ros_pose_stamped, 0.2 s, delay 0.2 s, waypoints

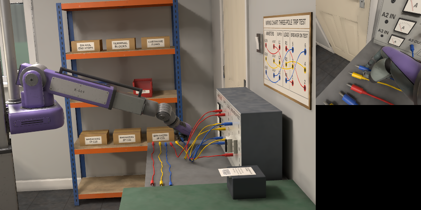R 722 -48 830, 6 49 -87, 98 -19 -3, 0, tips 15 36 122, 16 59 122, 6 34 78, -8 30 71, -17 31 63. Base. Camera -71 -1974 1391, 32 93 -18, 94 -34 -5
pose: {position: {x: 0.7225, y: -0.0484, z: 0.8303}, orientation: {x: -0.747, y: -0.613, z: -0.187, w: 0.177}}
gripper: {position: 0.0000}
thumb: {thumb_x: 0.0152, thumb_y: 0.0358, thumb_z: 0.1217}
index: {index_x: 0.0164, index_y: 0.0592, index_z: 0.1217}
middle: {middle_x: 0.0064, middle_y: 0.0339, middle_z: 0.0784}
ring: {ring_x: -0.0079, ring_y: 0.0297, ring_z: 0.0706}
little: {little_x: -0.0173, little_y: 0.0312, little_z: 0.0631}
base: {forward: 0.0000, left: 0.0000, turn_left: 0.000}

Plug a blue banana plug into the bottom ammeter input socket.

pose: {position: {x: 0.7021, y: -0.0261, z: 0.8285}, orientation: {x: -0.740, y: -0.621, z: -0.185, w: 0.179}}
thumb: {thumb_x: 0.0158, thumb_y: 0.0402, thumb_z: 0.1204}
index: {index_x: 0.0169, index_y: 0.0554, index_z: 0.1207}
middle: {middle_x: 0.0064, middle_y: 0.0339, middle_z: 0.0782}
ring: {ring_x: -0.0081, ring_y: 0.0294, ring_z: 0.0698}
little: {little_x: -0.0166, little_y: 0.0310, little_z: 0.0646}
base: {forward: -0.0002, left: 0.0003, turn_left: 0.000}
